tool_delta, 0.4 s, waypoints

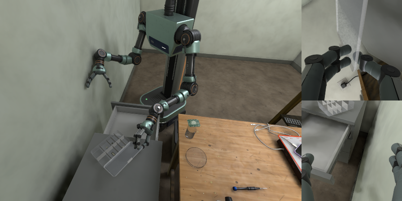R -340 612 758, 8 53 -85, -97 -16 -19, 126, tips 0 -75 146, 12 74 147, -12 74 147. L -42 663 334, -38 18 -91, 57 82 -8, 2, tips 0 10 145, 12 -9 146, -12 -8 146. Camera 1349, 2 70 71, 100 -3 0

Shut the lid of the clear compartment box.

R500500500500500500500 L507466473513474550498t500489495i500508497m500508497
